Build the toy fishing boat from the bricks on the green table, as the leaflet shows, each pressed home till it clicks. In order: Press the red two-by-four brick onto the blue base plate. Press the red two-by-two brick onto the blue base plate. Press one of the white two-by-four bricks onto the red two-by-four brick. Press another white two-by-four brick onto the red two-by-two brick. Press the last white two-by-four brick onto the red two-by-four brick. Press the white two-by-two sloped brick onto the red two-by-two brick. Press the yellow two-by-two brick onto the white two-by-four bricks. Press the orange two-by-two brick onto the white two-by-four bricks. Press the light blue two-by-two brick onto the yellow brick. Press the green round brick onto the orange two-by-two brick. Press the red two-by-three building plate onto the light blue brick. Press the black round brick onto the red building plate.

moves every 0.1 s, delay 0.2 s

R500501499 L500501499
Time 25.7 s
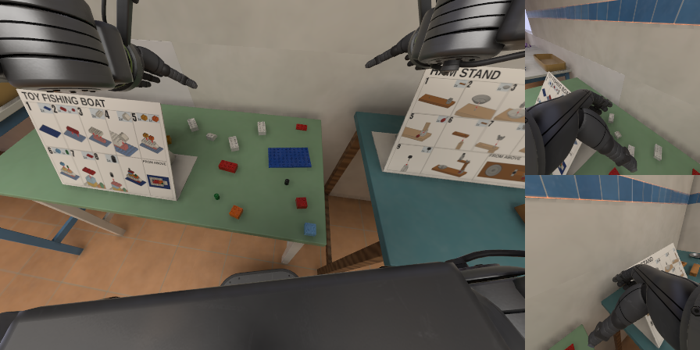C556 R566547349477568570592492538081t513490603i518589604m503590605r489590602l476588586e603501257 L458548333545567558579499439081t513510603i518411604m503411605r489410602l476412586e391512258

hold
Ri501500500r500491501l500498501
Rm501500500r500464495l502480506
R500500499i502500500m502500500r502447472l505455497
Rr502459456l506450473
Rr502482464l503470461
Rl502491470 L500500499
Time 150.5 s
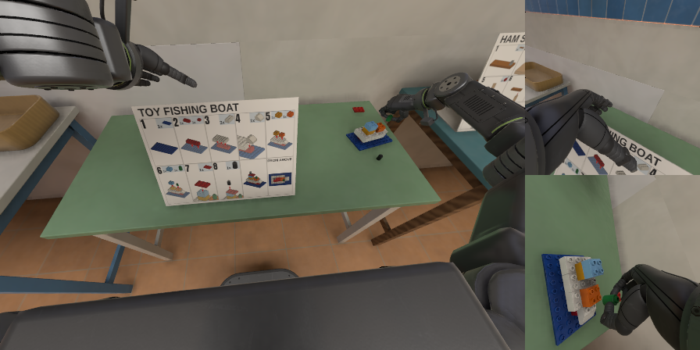C556 R618614385523593527424500565005t515526590i515549592m505538553r492535547l482535542e611562289 L458548333545567558579499439081t513510603i518411604m503411605r489410602l476412586e391511258

hold
R500500499
hold
hold
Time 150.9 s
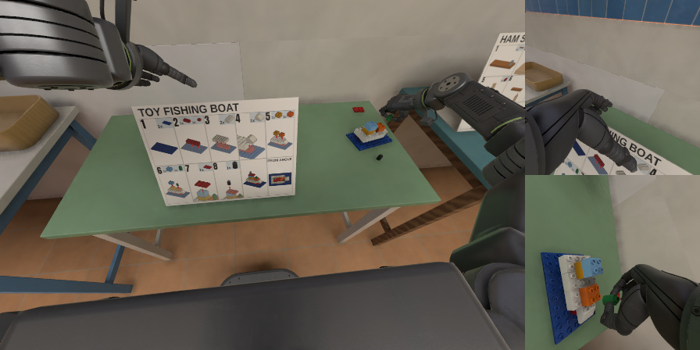C556 R618614386524593528424500565005t515526590i515549592m505538553r492535547l482535542e611562289 L458548333545567558579499439081t513510603i518411604m503411605r489410602l476412586e391511258

R499510498499500501500
R498519498
R498521498
R499517498499500500500
R501510499
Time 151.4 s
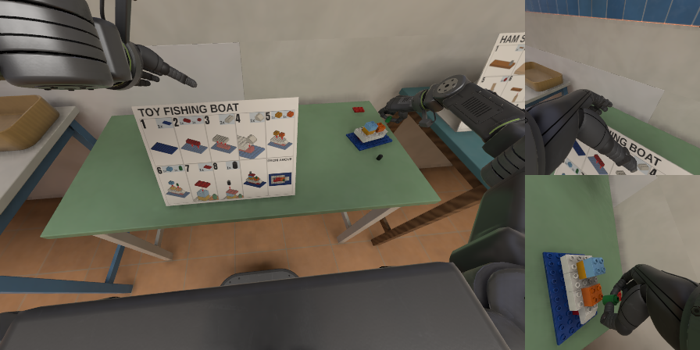C556 R618616385524593527424500565005t515526590i515549592m505538553r492535547l482535542e610563289 L458548333545567558579499439081t513510603i518411604m503411605r489410602l476412586e391511258

hold
R500502500
R499502501
R498502500
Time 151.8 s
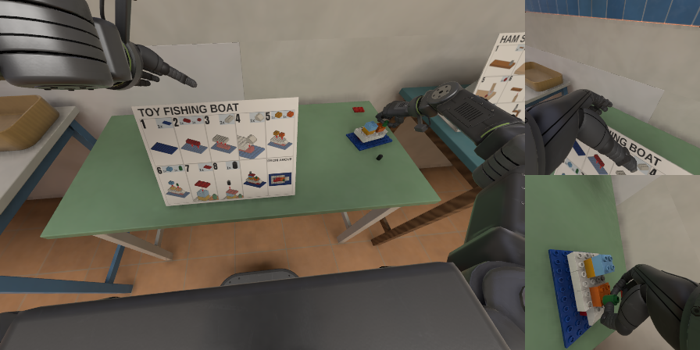C556 R618620385523593527424500565005t515526590i515549592m505538553r492535547l482535542e609565290 L458548333545567558579499439081t513510603i518411604m503411605r489410602l476412586e391511258

R498502498
R499501497
R501501497
hold
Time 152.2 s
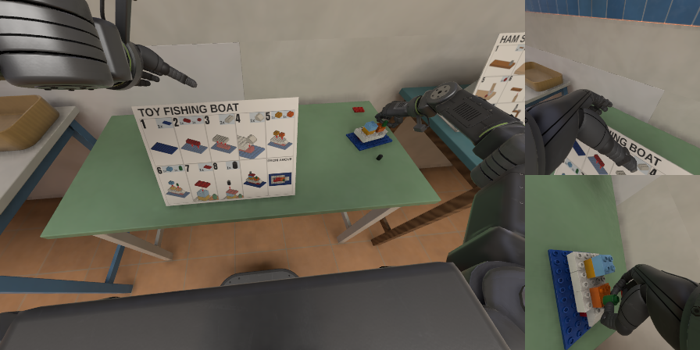C556 R618620385524594527424500565005t514526590i515549592m505538553r492535547l482535542e609565290 L458548333545567558579499439081t513510603i518411604m503411605r489410602l476412586e391511258

R502501500i502492495r499501500
R501502500
R500503500
R499505500
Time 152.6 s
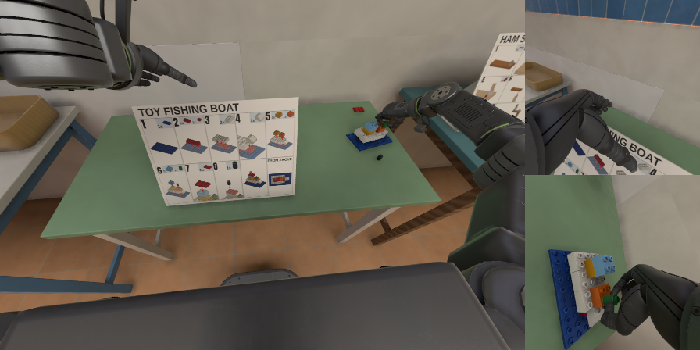C556 R618620385524593527424501565005t515526590i515549592m505538553r492535547l482535542e610565290 L458548333545567558579499439081t513510603i518411604m503411605r489410602l476412586e391511258

R499506500
R499507500
R499506500
R500506500
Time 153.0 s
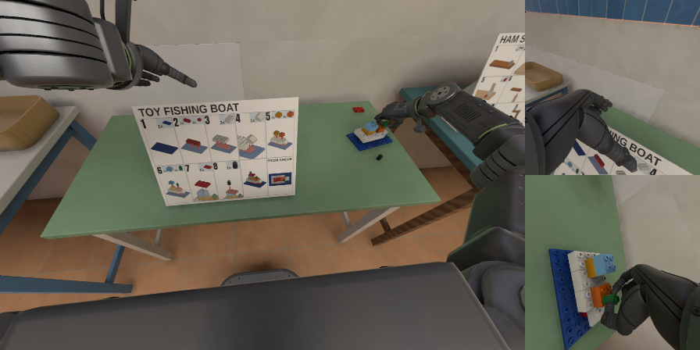C556 R618621385524593527424500565005t514526590i516549591m505538553r491536547l482535542e609566290 L458548333545567558579499439081t513510603i518411604m503411605r489410602l476412586e391511258

hold
hold
R501505501
R500503500
